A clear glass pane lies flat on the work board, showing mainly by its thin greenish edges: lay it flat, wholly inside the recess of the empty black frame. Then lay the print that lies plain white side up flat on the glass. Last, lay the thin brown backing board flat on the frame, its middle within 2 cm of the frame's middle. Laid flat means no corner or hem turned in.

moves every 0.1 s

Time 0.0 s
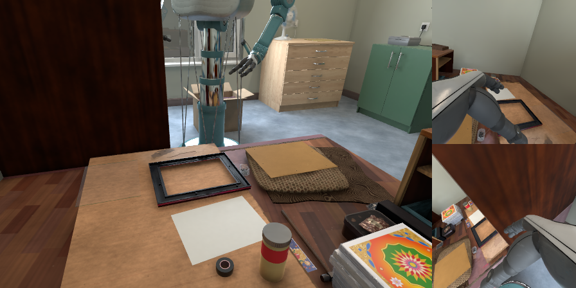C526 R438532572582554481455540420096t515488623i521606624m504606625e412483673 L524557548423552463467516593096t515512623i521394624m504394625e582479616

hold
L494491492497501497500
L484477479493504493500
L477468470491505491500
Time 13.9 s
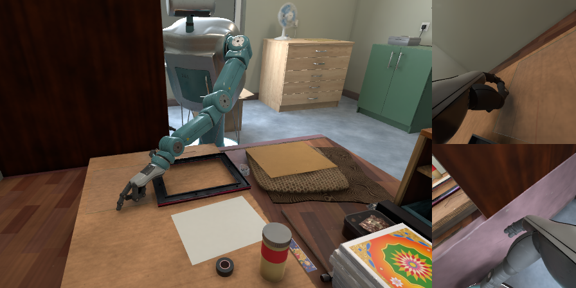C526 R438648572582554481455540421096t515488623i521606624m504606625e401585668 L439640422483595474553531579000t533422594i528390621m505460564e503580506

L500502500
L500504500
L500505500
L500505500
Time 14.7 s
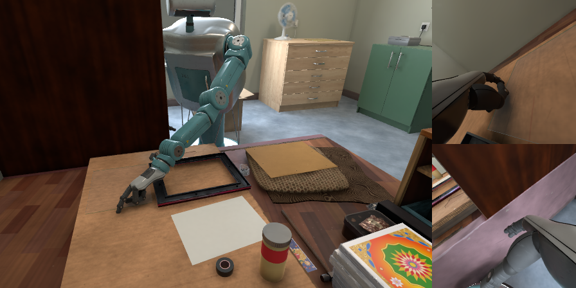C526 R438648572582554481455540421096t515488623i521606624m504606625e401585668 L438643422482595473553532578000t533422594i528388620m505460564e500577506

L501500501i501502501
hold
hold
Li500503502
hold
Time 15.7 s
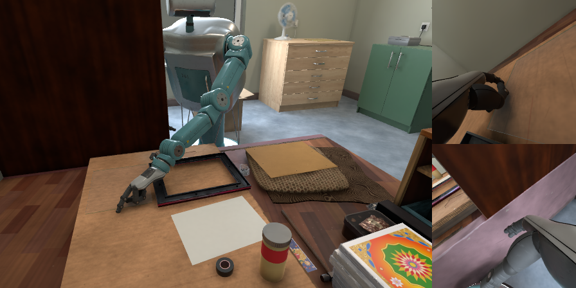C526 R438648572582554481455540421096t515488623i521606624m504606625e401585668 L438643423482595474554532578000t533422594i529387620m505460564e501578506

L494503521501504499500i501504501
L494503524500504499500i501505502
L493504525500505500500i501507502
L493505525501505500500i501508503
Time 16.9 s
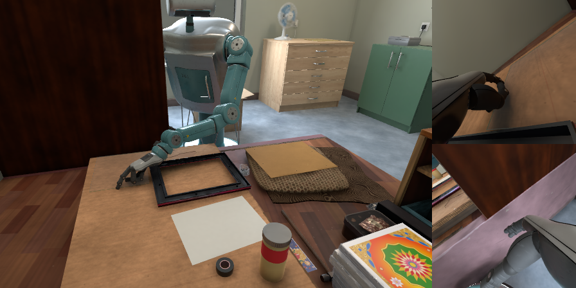C526 R438648572582554481455540421096t515488623i521606624m504606625e401585668 L429644452476594476566534567000t533422594i528389621m505460564e513597522

L493507526502505498500
L492506526502505498500
L493506523501505498500i502510503
L496506514501503498500
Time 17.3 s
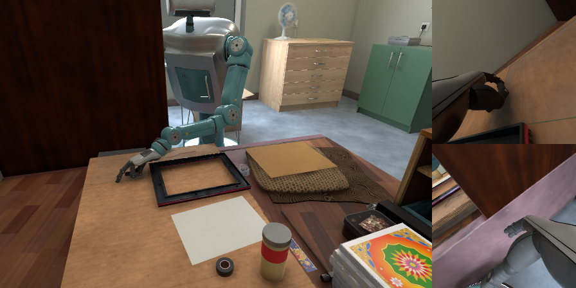C526 R438648572582554481455540421096t515488623i521606624m504606625e401585668 L426644460475594477569534563000t533422594i528390621m505460564e515599526

hold
hold
L500492504i503510504
L500477504501502498500
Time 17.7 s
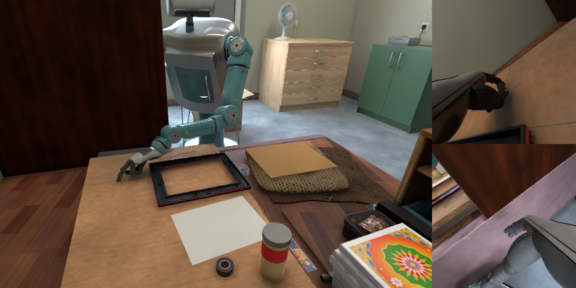C526 R438648572582554481455540421096t515488623i521606624m504606625e401585668 L426641461475594478570533564000t533422594i529395623m505460564e515600526

L501467509499506501500
L503465514497509504500i500497499e525498491
L504468521496511506500i499493498e530498491
L504469523496512507500i498493497e529498493
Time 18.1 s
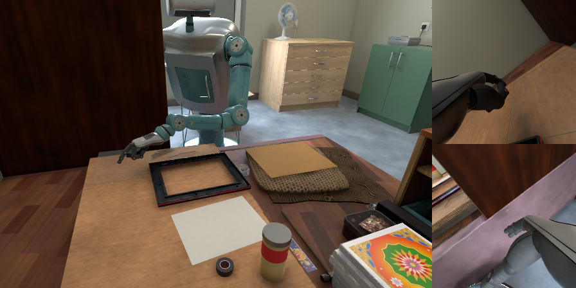C526 R438648572582554481455540421096t515488623i521606624m504606625e401585668 L427627468466591477575540552000t533422594i530394623m505460564e524599524

L504470524496513507500i499495498
L504471522496512506500
L503482514498507504500
L501494505
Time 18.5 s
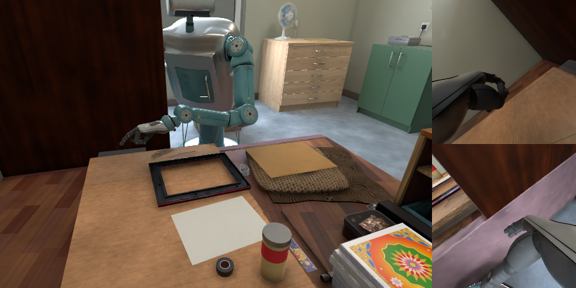C526 R438648572582554481455540421096t515488623i521606624m504606625e401585668 L428617476457588478578548540000t533422594i529390621m505460564e533598522

hold
hold
Lt500501502i499500500
Lt499515516i497501501m500502511
Lt494540529i495502502m500490540
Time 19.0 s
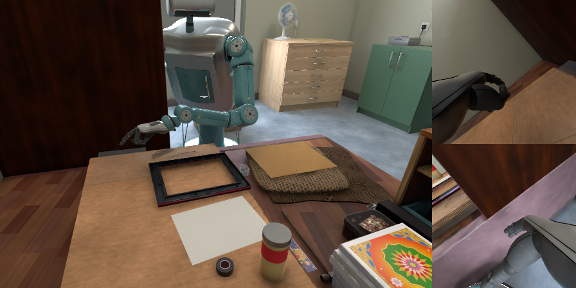C526 R438648572582554481455540421096t515488623i521606624m504606625e401585668 L428617476457588478578548540000t533426599i528390622m505461567e533598522

Lt489568528i494505503m499459557
Lt486572513i495504502m499436545
Lt488548501m499446519
Lt493526496
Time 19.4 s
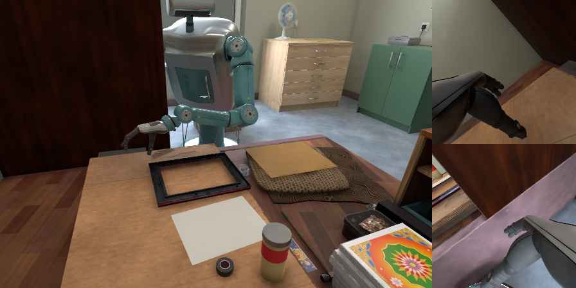C526 R438648572582554481455540421096t515488623i521606624m504606625e401585668 L428617476457588478578548540092t517505625i521394624m504400626e533598522

Lm500489499
hold
L500500501500501500500t499496501i500502501m500502500
L502500510501503502500t499490501i500507501m500510500
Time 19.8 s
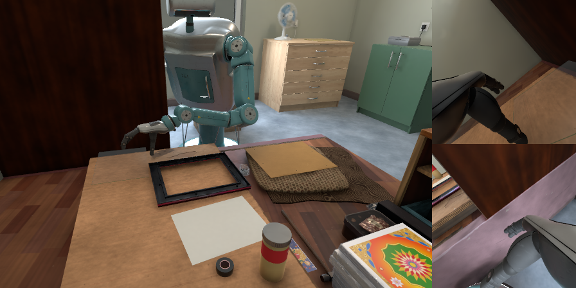C526 R438648572582554481455540421096t515488623i521606624m504606625e401585668 L428617476457588479578548540096t515509624i521396625m504396625e534598521

L504501520501506504500t499486501i500511501m500512500
L504502526501508505500t500489500i500513500m500512500
L504503526502508505500t500490500i500511500m500512500
L504502526502508505500t500490500i500511500m500512500
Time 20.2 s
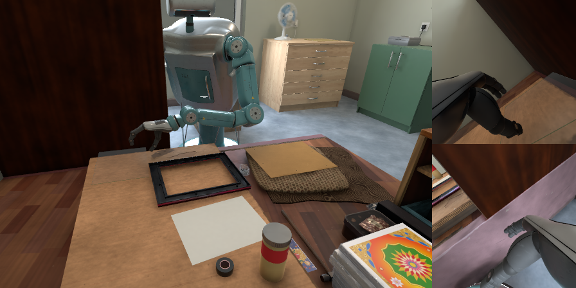C526 R438648572582554481455540421096t515488623i521606624m504606625e401585668 L429617486449585485578553533070t515495625i521410625m504411625e540598523

L504502526502508505500t500488500i500512500m500512500
L504502525502508505500t500490500i500511500m500512500
L504503526502508505500t500491500i500512500m500512500
L505503526502508505500t500491500i500512500m500511500
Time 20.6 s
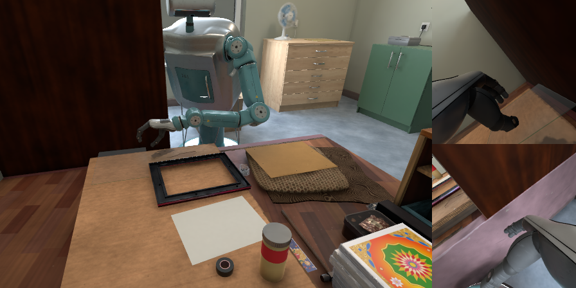C526 R438648572582554481455540421096t515488623i521606624m504606625e401585668 L431618499441581494578558524039t515481625i521427626m504428626e547597524

L504502526502508505500t500490500i500506500m500505500
L503503524502508505500t500496500i500505500m500504500
L502505522502508505500i500502500m500501500
L500507517502506504500t500496499i500505499m500503499
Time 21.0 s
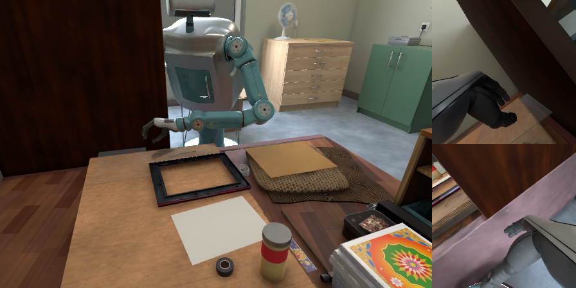C526 R438648572582554481455540421096t515488623i521606624m504606625e401585668 L431620509435576503575563517027t515475625i521433626m504433625e552594521

L498508512502504503500t500498500i500501500m500501500
L496509510502503502500
L496509508502503502500
L496509509502503502500
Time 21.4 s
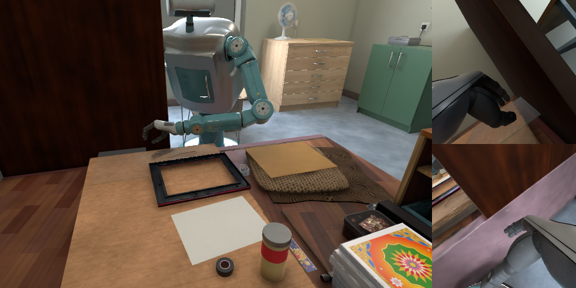C526 R438648572582554481455540421096t515488623i521606624m504606625e401585668 L430623513433574508574565516024t515473625i521434626m504434625e551592518

L497509508502502502500
L496509508502502502500
L497510508502502502500
L497509506
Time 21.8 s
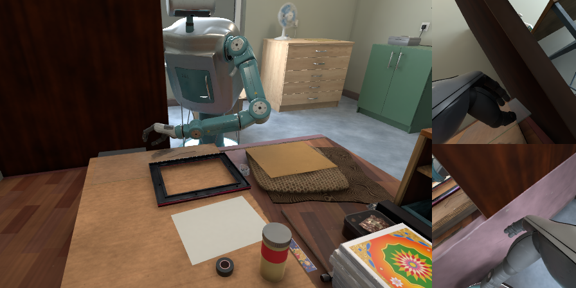C526 R438648572582554481455540421096t515488623i521606624m504606625e401585668 L428628517431571512572567516024t515473625i521434626m504434625e548590515

L498508505
L498508504500501500500
L498509503
L498508503
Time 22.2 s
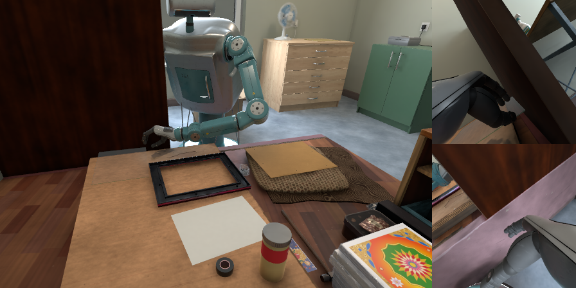C526 R438648572582554481455540421096t515488623i521606624m504606625e401585668 L428631518431571513572567515024t515473625i521434626m504434625e546590514

L498508503
L498505502
hold
hold
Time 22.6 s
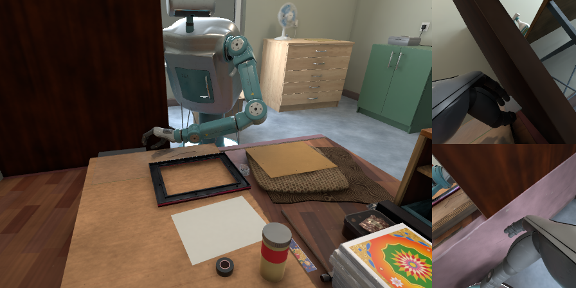C526 R438648572582554481455540421096t515488623i521606624m504606625e401585668 L427633519431571513572567515024t515473625i521434626m504434625e545591515

L497506501
L494513501
L491514500
L490512499
